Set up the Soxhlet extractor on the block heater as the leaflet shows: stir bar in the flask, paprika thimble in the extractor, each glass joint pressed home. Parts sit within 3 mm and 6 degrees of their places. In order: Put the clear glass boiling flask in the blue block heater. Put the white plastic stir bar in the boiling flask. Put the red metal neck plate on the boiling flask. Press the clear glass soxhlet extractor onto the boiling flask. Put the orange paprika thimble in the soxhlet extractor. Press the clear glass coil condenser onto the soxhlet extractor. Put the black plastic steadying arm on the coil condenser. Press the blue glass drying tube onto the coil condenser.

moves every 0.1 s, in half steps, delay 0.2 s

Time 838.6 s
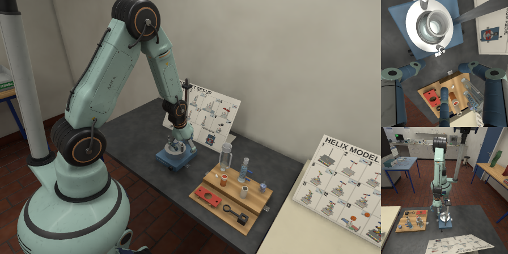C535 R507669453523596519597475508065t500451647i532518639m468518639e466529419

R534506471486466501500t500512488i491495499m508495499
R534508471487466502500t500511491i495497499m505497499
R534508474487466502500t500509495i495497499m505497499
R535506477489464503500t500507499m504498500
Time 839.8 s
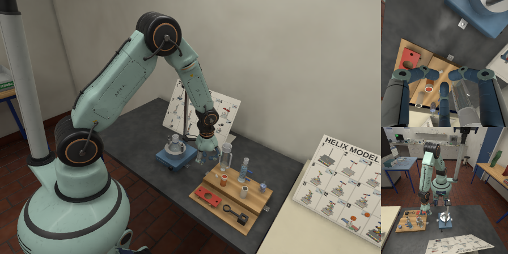C535 R529673437509599507560489579019t500481632i515509631m486508631e481537414

R539508482498462499500
R534512483498460499500i502501501
R527516486498460496500
R520520491498464496500
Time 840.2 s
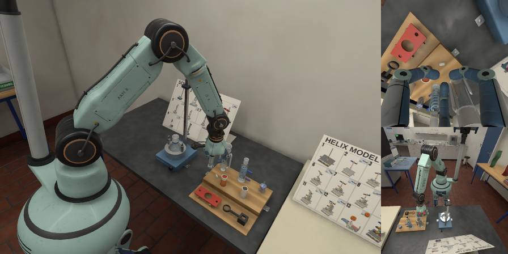C535 R537675433507599508535490593021t500481633i516509632m484509632e486540412

R512522496498468496500
R505518499499476497500
R501512498499486497500
R500506500499494497500
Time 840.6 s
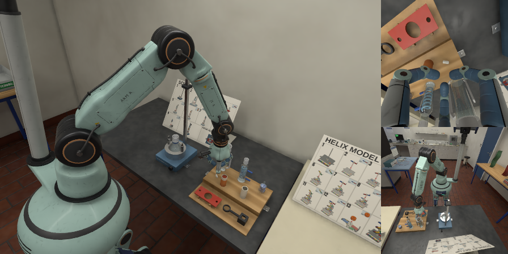C535 R541679432507599508510491599021t500481633i516509632m484509633e490544412

R497502501500496500500
hold
R501500498
hold
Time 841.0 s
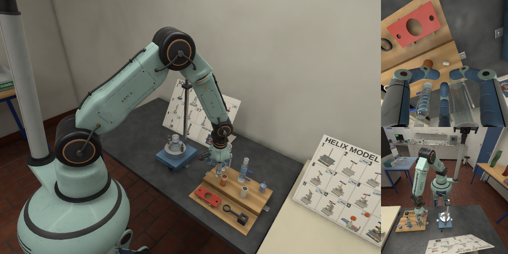C535 R541680431507599508504491600021t500481633i516509632m484509633e491545412

hold
hold
R499508502500504500500
R501518503499506502500
R502536501496510502500
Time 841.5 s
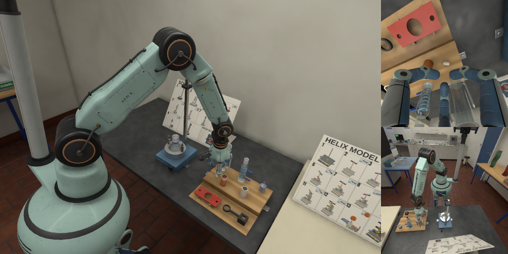C535 R541680431507599508504491600021t500481633i516509632m484509633e491546412

R503550502495514504500
R503556502497514505500
R502554501498512503500
R500540500499508502500
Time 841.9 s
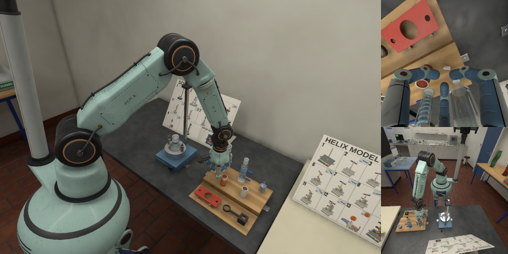C535 R542687432506600506512494599021t500481633i516509632m484509633e495551414

R499524502
R499510502
R500504500
Rt500499500
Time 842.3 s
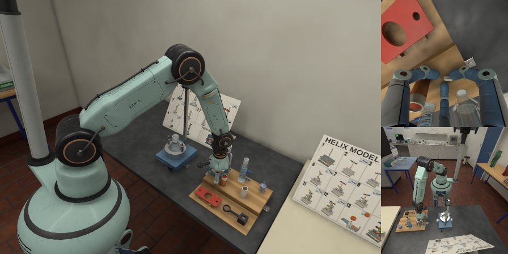C535 R542696432504600504518495598021t500482632i516509632m484509633e499558416

hold
Rt500504501i496498500m504498500
Rt500504501
Rt500504501i496498500m505497500
Rt500504500i496498500m505497499
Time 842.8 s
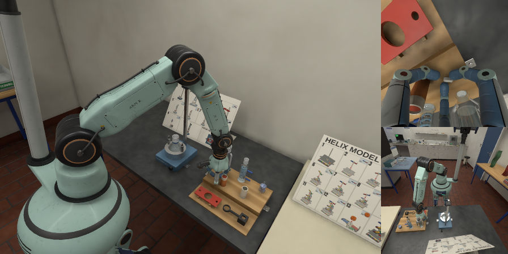C535 R542697432504600504518495598018t500483632i515509632m485508633e499558416

Ri496498501m505497500
Rt500504500i498499500m502499500
Rt500504501i501500500m500501500
Rt500504500
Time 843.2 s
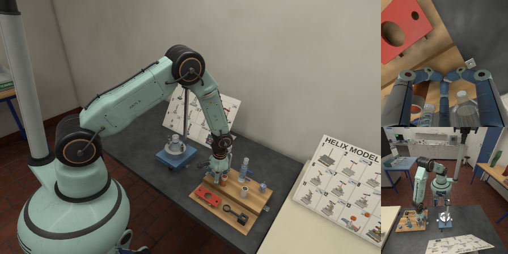C535 R542697432504600504518495598009t500488632i512506633m489505633e499558416

Rt500504500
Rt500500499i498499499m502499499
Rt500501499i495498498m505497497
Ri494497497m506496496
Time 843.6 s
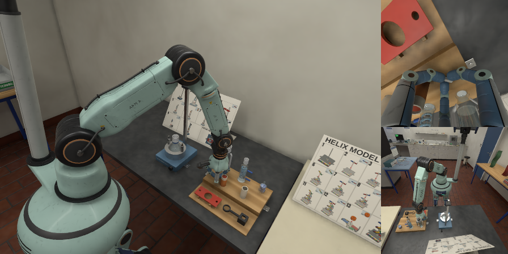C535 R542697432504600505518495598007t500493632i512507632m489507633e499558416

R500500500i496498498m504498497
R500494500
R500486500t500502499m504499498
R500474500
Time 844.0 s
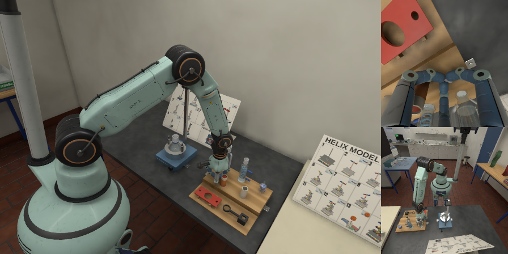C535 R542697432504600505518495598005t500492632i511505632m490505632e499558416

R500464500
R500466500
R500472500
R500484500
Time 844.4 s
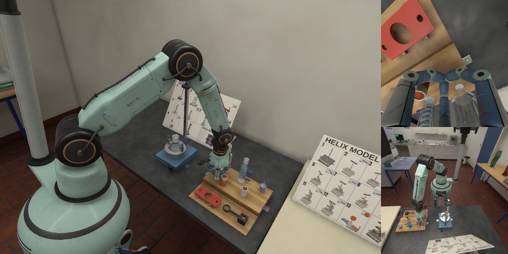C535 R542691432505600505518495598004t500493632i511505632m490505632e497555415

Rm505499498
hold
hold
hold
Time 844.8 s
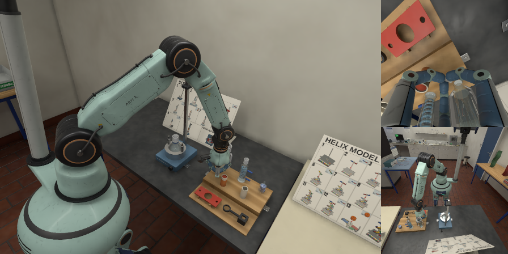C535 R542688432504600505518495598004t500493632i511505632m490505632e495552414

Ri496499497
R502500501
hold
hold
hold
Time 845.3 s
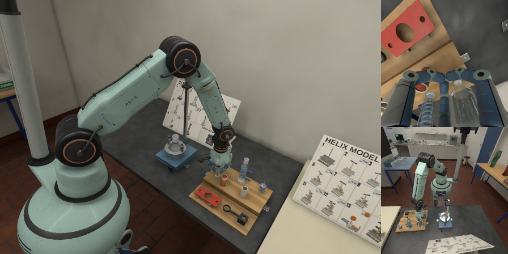C535 R542688432504600504518495598004t500493632i511505632m490505633e495552415

R500488500500504500500
R496474502500506500500
R479456508499512502500
R458446519499516502500
R434452532499520502500
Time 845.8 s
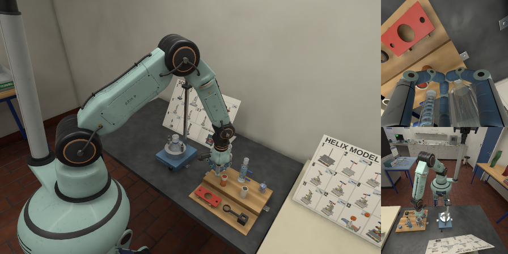C535 R542685432504600504520495598004t500493632i511505632m490505633e494550414

R416464542498520503500
R410470553498522503500
R414472558499522502500
R416472561499520502500
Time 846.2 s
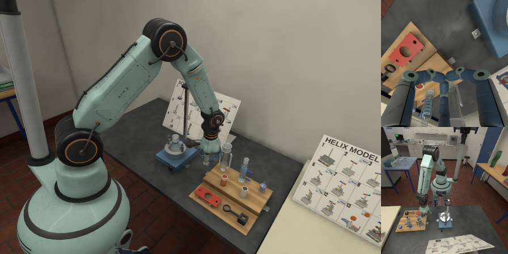C535 R528675438504600503534496594004t500493632i511505632m490505633e483540416

R418472565498520503500
R421470572500522504500
R425472574500522504500
R431474571500520504500i496499498
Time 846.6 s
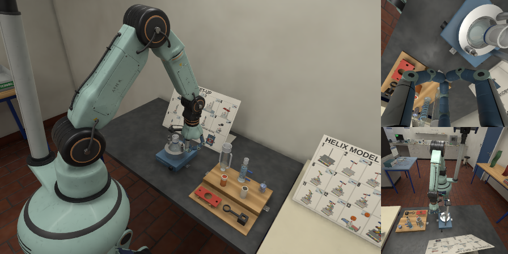C535 R509669451503600501548497588004t500493632i511505632m490505633e471533421

R444478562500516504500m505499497
R461484544501512503500
R479492527
R490496513500502500500
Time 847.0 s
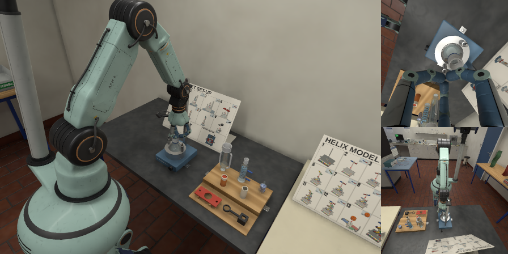C535 R494663466501600500561499579004t500493632i511505632m490505633e462531426

R497498505499502502500
hold
R500502500502500501500
hold
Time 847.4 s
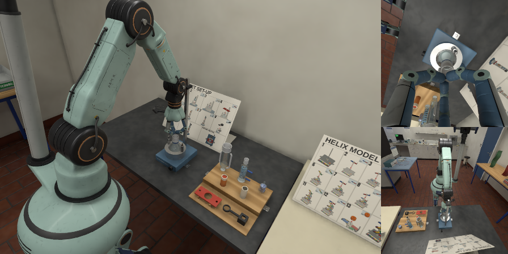C535 R491662470501600500563499577004t500493632i511505632m490505632e460530427

hold
hold
R501508498
R501518498
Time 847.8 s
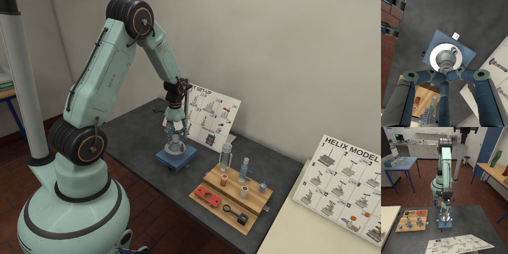C535 R491662470501600501563499577004t500493632i511505632m490505632e460530427

R498524499
R498522499
R498514499
hold
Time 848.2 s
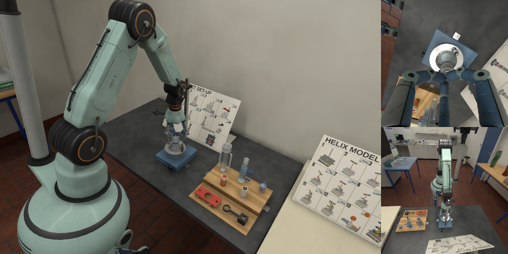C535 R491666470500600501563499577004t500493632i511505632m490505632e462533429

hold
hold
R502498501i498500499m502500499
R502496501t500500501i499500500m501500500
R500488500t500498500i502501500m498501500
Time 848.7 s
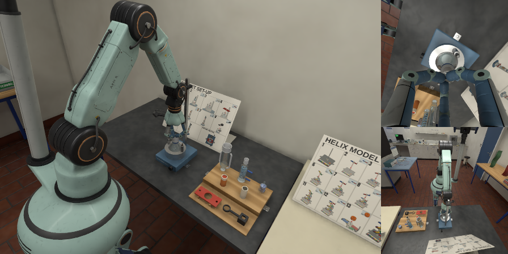C535 R491667470500600501563499577004t500493632i511505632m490505632e462533429

R498478499t500495500i504502500m496502500
R498472499t500490500i507504500m493504500
R500472500i504503500m495503500
R502478501i501501500
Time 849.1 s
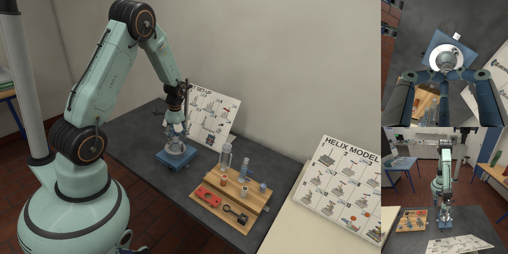C535 R491664470501600501563499577008t500491632i513506632m489506633e461531428

R500488500i499500500
R500494500
hold
hold
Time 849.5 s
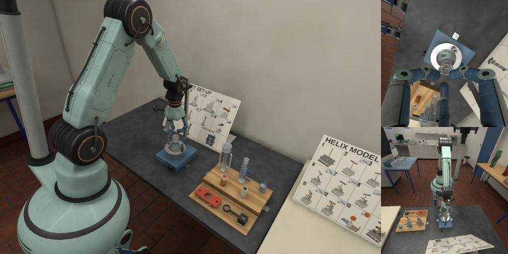C535 R491659470501600501563499577020t500483632i516509632m484509633e459529425

hold
hold
R502492497t500488500i510506500m490506500
R507484488501500498500t500483505i520512512m480512511
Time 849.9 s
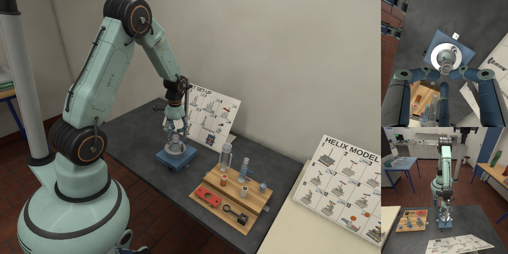C535 R491659470501600501563499577020t500482632i516509632m484509633e459529425

R521490466505500496500t500473513i526515513m474515513
R535504446508500491500t500467513i528516511m472516511
R545520429512500484500i519511505m481511505
R550530418516500477500
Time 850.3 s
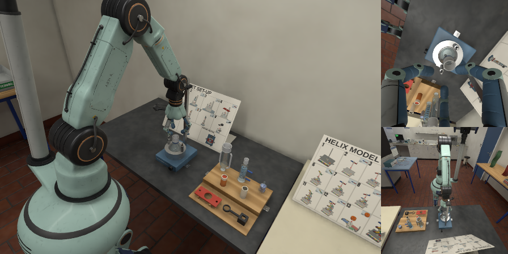C535 R494657465503600503563496577067t500460642i537521644m463521644e459526420

R551534416516498474500
R548534421512498472500
R545534426508498472500
R544530428500498472500
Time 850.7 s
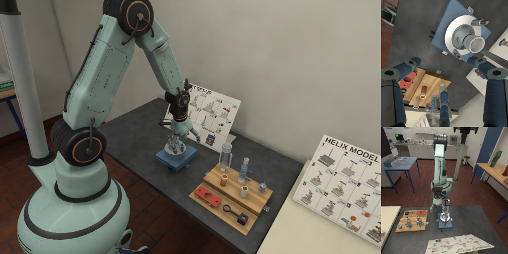C535 R504663450516598513561480577102t500440647i551529647m449529647e462526415

R548530424495498478500
R552534419488500488500
R555538417483500501500
R558538416482502515500
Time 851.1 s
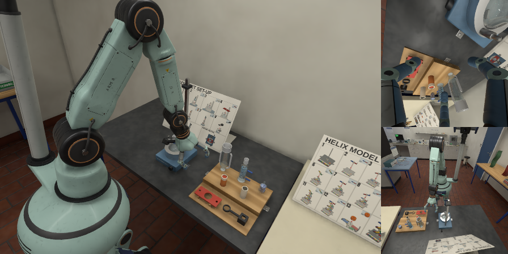C535 R514670435534593516555467577103t500440646i551529647m448529647e470529413

R557540418484504523500
R550542430490504529500
R540544442496504530500
R523536462501506526500
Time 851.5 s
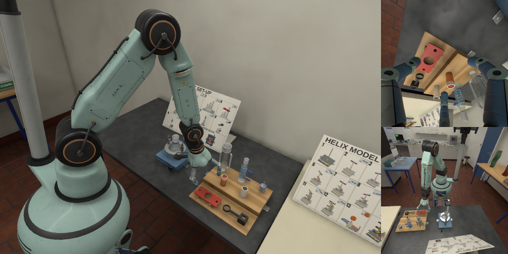C535 R526678417526597504558482580103t500440646i551529647m448529647e482535409

R509524485502504520500
R504512498502502513500
R501506498500500507500
hold
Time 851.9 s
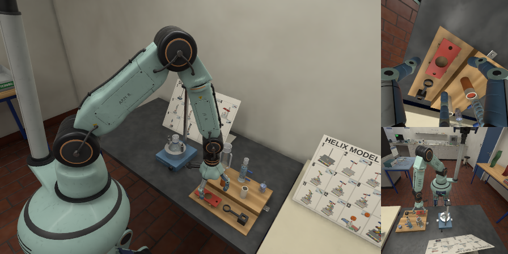C535 R532685409506600502563494578103t500440646i551529647m448529647e493544404

R500500500
hold
hold
hold
R500510500
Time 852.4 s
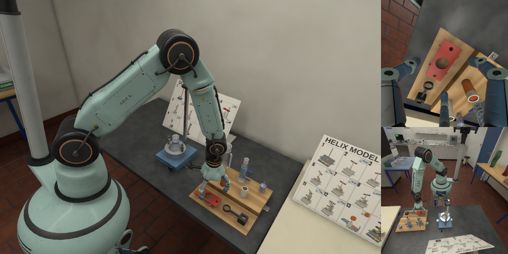C535 R532686409503600502563496578103t500440646i551529647m448529647e494545404

R500522500
R501538503
R499546502
R500540500
